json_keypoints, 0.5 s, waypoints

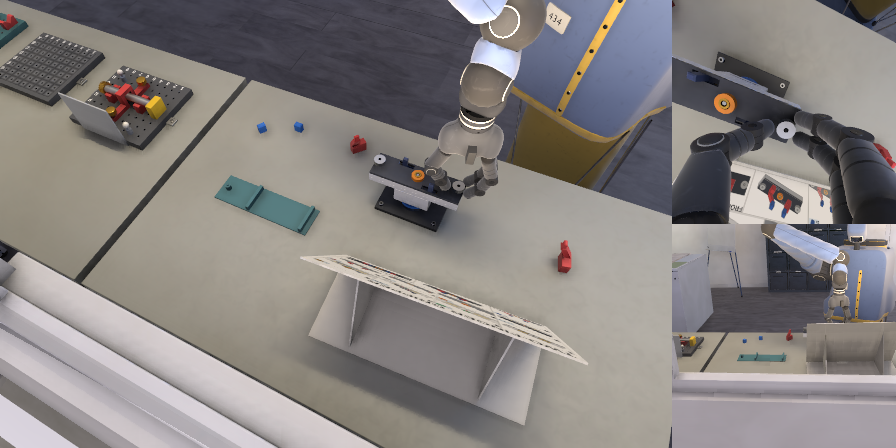R 576 70 970, 1 0 -100, -67 74 -1, 24, tips 0 -24 176, 15 22 178, -15 23 178. Base. Camera 1088 376 1746, -29 -44 -85, -77 63 -6
{"arm": {"points": [574.5, 70.2, 1090.4, 590.7, 53.5, 970.6, 560.9, 86.4, 970.2], "thumb": [0.0, -24.3, 176.1], "index": [15.2, 22.5, 177.6], "middle": [-15.2, 22.9, 178.3]}, "base": [0.0, 0.0, 0.000]}

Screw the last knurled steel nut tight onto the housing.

{"arm": {"points": [575.2, 72.9, 1090.8, 598.5, 75.4, 971.0, 554.5, 70.2, 970.5], "thumb": [0.0, -24.4, 176.1], "index": [15.2, 22.2, 177.5], "middle": [-15.2, 22.4, 178.1]}, "base": [-0.2, 0.1, 0.000]}
